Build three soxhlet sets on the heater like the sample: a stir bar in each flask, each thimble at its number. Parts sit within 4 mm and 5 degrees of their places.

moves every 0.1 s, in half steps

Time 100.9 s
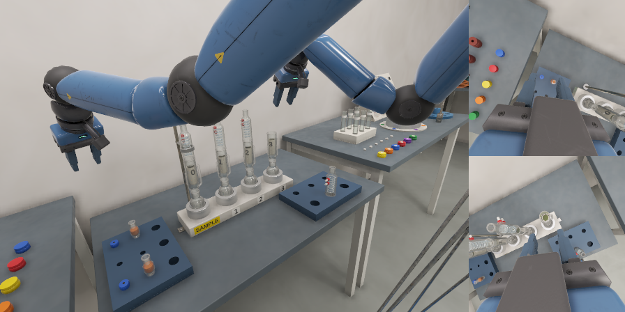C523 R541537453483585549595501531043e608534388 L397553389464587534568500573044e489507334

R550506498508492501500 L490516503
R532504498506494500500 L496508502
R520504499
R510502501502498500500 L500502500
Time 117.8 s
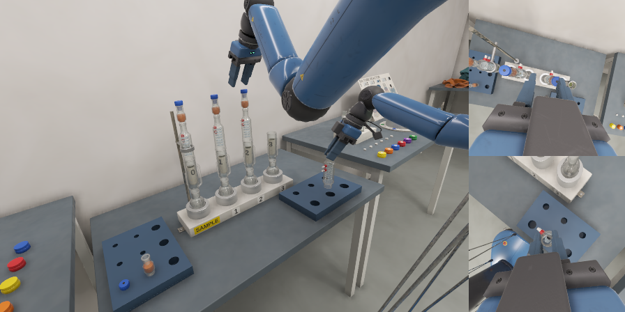C523 R579585438451587509518500598021e643549363 L502516447469585542580500560044e536520366

R460432525500536500500 L434510417504498504500
R460434527500536500500 L432518417504498502500
R462436527500538502500 L433528421504496502500
R464438526500538502500 L435536425502496502500
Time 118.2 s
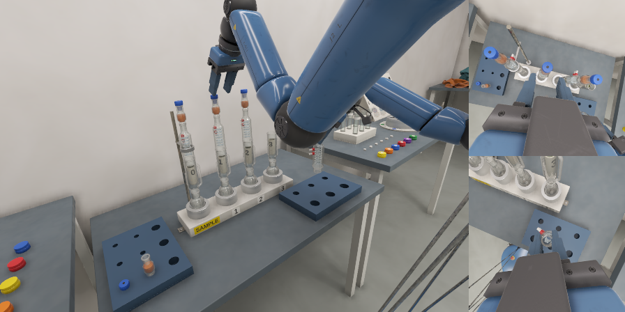C523 R571572444455587520541500591021e639549370 L489519431467583544579499561044e531529353

R464438526500538500500 L437542427502496502500
R464438526500538500500 L437548427
R464438526500538500500 L435552429500496500500
R464440526500536500500 L435554433
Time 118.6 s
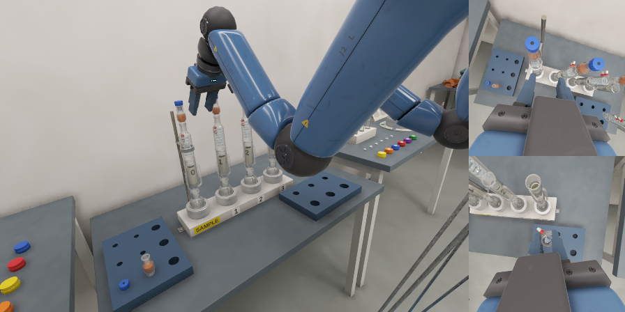C523 R562556450464587534569500573021e629547380 L473531413464582544577499564044e528536339

R462442525500536500500 L436558435498496500500
R462444525500538500500 L438560436498496500500
R464446526500538500500 L438560436500496500500
R464450526500536500500 L438560436500496500500
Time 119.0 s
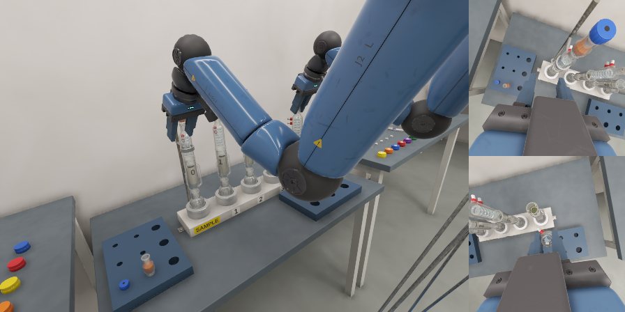C523 R554544456476587543587500550021e615542389 L458544399464583543575499566044e528541328

R462456527500536502500 L440562438498496500500
R460462531500538502500 L440564438498496500500
R456470533500538500500 L442566440498496500500
R455476535502536500500 L444568440498496500500
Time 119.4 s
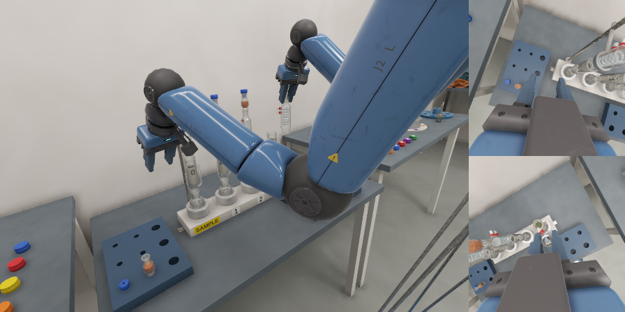C523 R546536462487587547597500526021e601534397 L447557386463583541574499568044e527542320

R458482533502534500500 L444568442498496500500
R460490531502532500500 L446572442498496500500
R468498524502524502500 L450574442498496500500
R479504515502516502500 L456578445498496498500
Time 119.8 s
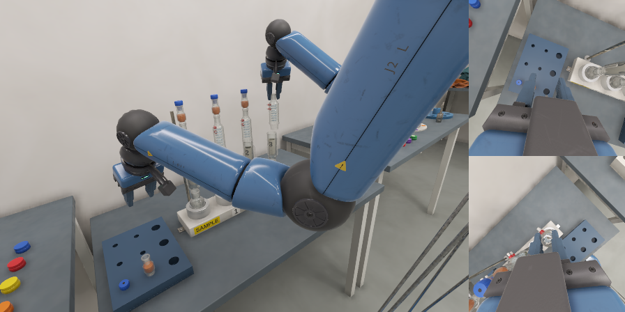C523 R536534470500587550600500499021e591525401 L433575372463584539572500570044e526543316

R489506509500508500500 L461582449498496498500
R496506506500504500500 L463586449498496500500
R500504502 L467588454498496500500
L473590456498498498500
